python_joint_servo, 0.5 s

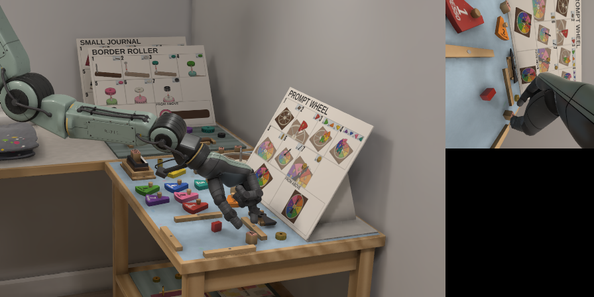R joints 29 23 65 17 -38 -76, 714 -326 52, 27 -58 -77, 91 42 0, 15, tips 20 32 149, 21 80 150, 8 52 89, -13 49 79. Torso joints 735. Base. Camera 226 -1812 690, 27 92 -29, 96 -27 4
arm.servo_j([0.504, 0.403, 1.134, 0.297, -0.663, -1.329])
arm.gripper.move(0.015)
arm.move_thumb(0.020, 0.032, 0.149)
arm.move_index(0.021, 0.080, 0.150)
arm.move_middle(0.008, 0.052, 0.089)
arm.move_ring(-0.013, 0.049, 0.079)
torso.move(0.735)
base.move(0.000, 0.000, 0.000)

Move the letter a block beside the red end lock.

arm.servo_j([0.524, 0.454, 1.000, 0.367, -0.584, -1.413])
arm.move_index(0.020, 0.080, 0.149)
arm.move_middle(0.008, 0.052, 0.090)
